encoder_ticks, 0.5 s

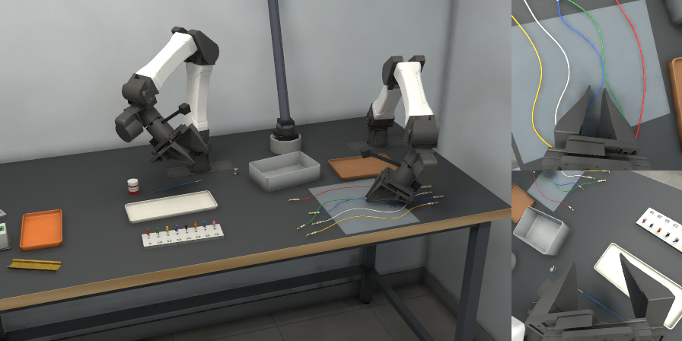R joints -55 -11 127 81 51 72, 259 -343 941, 39 55 -74, 75 -66 -10, 75. L joints 13 42 81 64 62 75, 420 97 816, -22 -44 -87, -90 44 1, 22. Camera 1885 -661 1673, -87 26 -43, 29 96 -2
1417,1924,3498,2970,2629,2865,75,2193,2527,2973,2779,2748,2900,22

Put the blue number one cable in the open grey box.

1417,1924,3497,2970,2629,2865,75,2193,2527,2974,2775,2746,2900,14
